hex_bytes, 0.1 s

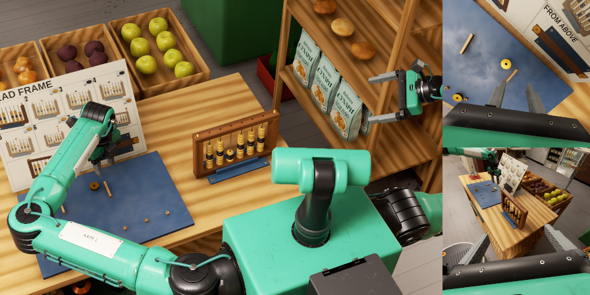R 425 1229 1244, -84 50 22, 11 -25 96, 110. L -305 1483 1217, -2 100 2, 59 0 81, 40. Base. Camera 1588, 2 75 66, 100 -2 0

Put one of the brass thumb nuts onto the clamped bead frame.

80080080080080080000087278989D8047DB700A20800800800
